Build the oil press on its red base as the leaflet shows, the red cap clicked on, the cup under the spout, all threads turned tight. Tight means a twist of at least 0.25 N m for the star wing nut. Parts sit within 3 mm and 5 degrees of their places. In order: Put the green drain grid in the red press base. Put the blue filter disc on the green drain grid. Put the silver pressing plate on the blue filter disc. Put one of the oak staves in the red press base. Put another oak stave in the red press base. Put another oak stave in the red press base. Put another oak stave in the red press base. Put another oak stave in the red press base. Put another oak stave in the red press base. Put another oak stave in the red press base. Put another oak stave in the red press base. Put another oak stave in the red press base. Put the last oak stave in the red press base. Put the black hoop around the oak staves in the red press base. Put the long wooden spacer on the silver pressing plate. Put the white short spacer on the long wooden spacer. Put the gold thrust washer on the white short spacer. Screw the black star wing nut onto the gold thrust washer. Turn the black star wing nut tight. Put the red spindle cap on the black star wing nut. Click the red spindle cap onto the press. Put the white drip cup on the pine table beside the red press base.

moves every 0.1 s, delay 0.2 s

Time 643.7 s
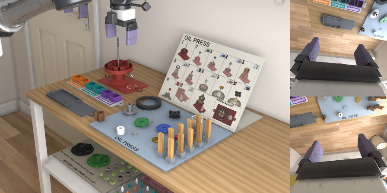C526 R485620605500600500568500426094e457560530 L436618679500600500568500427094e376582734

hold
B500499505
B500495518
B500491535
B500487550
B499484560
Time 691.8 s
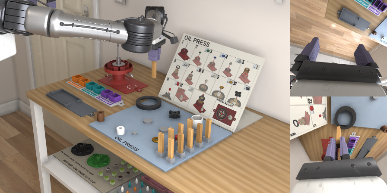C526 R513660671500600500450500413011e499610593 L400618690500600500583500444094e332582734

R475489547500494500500
R474491547500495500500
R474492547501495500500
R474493547501494500500
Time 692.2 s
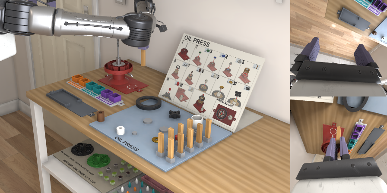C526 R501655692500600499458500409011e497611613 L400618690500600500583500444094e332582734

R474494547500494500500
R473496548500495500500e480496548
R473499548500495500500e476496549
R475504547500494499500e473497545
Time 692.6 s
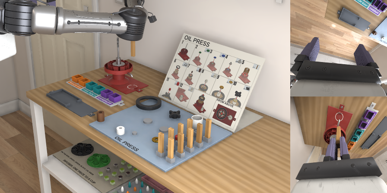C526 R490652712500600499466499406011e490611634 L400618690500600500583500444094e332582734

R476512543501493499500
R482524532501493500500
R489534518500494500500
R496532507
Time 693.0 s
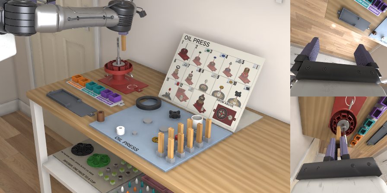C526 R479655732500600500475500403011e478611651 L400618691500600500583501444094e332582734

R500522502500498500500
R501510500
hold
R500500500
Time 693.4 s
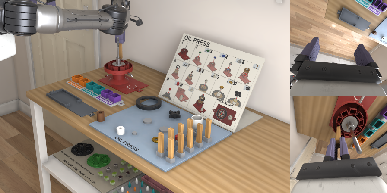C526 R477667735500600499480499402011e474616654 L400618690500600500583500444094e332582734

hold
R500501500
R500502500501500499500
R499503500
R499504500
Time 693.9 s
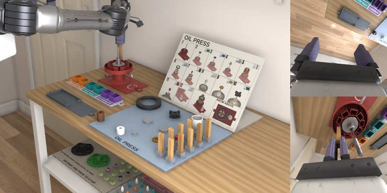C526 R477667735501600500480500402011e475616654 L400618691500600500583500444094e332582734

R500505500
R500505500
R500505500
R500505500
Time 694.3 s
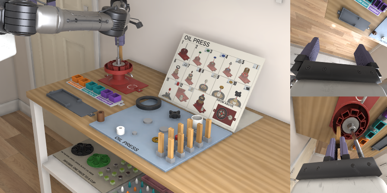C526 R477669735501600500480501402011e474617654 L400618691500600500583500444094e332582734

R500505500
hold
hold
hold
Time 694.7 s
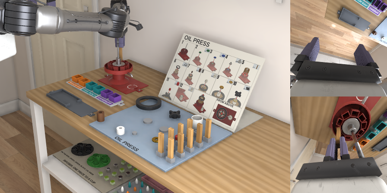C526 R477671735501600500480501402011e474618654 L400618691500600500583500444094e332582734

R500500500500500500510
hold
hold
hold
hold
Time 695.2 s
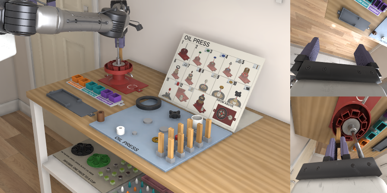C526 R477671735501600500480501402021e474618654 L400618690500600500583500444094e332582734

hold
hold
hold
hold
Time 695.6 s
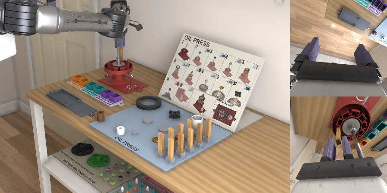C526 R477671735501600500480501402021e474618654 L400618690500600500583500444094e332582734

R500491500
R500481500
R501469501500502500500
R501461499500504500500e507478497
